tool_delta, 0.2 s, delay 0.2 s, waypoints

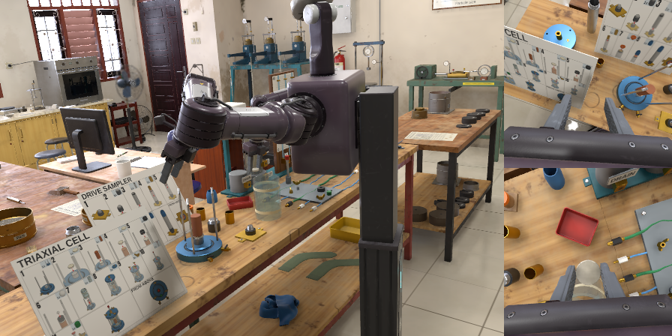R -34 563 1911, -15 97 19, 78 0 62, 37. L -272 384 1282, -46 87 19, 38 0 92, 50. Base. Camera 759, -2 28 96, 100 8 0

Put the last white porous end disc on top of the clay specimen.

R475411473504500484494 L500500500 B500500500
